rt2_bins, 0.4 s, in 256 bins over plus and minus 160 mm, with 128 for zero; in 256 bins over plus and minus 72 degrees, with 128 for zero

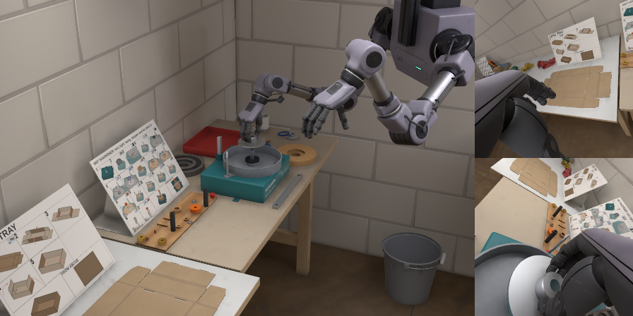R 567 -292 200, 0 0 -100, 86 52 0, 32, tips 15 22 124, 22 69 125, 5 70 126, -12 42 56, -28 40 51. L 593 425 527, 0 0 -100, -100 0 0, 96, tips 15 12 123, 26 -105 124, 5 -106 125, -16 -106 122, -40 -102 103. Base. Camera 1286 1890 1202, -26 -86 -43, -96 29 -1

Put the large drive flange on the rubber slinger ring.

0 128 130 120 126 127 128 209 128 128 128 128 128 128 128 128 128 128 128 128 128 128 128 128 128 128 128 128 128 0 128 128 128 128 128 128 128 128 128 128 128 128 128 128 128 128 128 128
